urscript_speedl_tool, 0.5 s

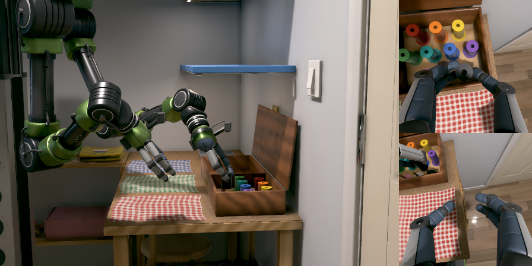R -82 265 1224, 61 79 0, 0 1 -100, 38, tips 0 -29 146, 12 27 146, -12 27 147. L 70 309 1362, 50 86 -7, -15 0 -99, 21, tips 0 19 145, 12 -20 146, -12 -20 147. Base. Camera 410, 0 14 99, 100 1 0

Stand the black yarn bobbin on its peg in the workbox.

speedl(in_tool([0.000, 0.000, 0.000, 0.00, 0.00, 0.00]), a=5) # right
rq_move(178) # right
set_thumb([0.000, 0.000, 0.000]) # right
set_index([0.000, 0.000, 0.000]) # right
set_middle([0.000, 0.000, 0.000]) # right
speedl(in_tool([-0.011, 0.001, 0.018, 0.00, 0.00, 0.00]), a=5) # left
rq_move(242) # left
set_thumb([0.000, 0.000, 0.000]) # left
set_index([0.000, 0.000, 0.000]) # left
set_middle([0.000, 0.000, 0.000]) # left
set_base([0.000, 0.000, 0.000])
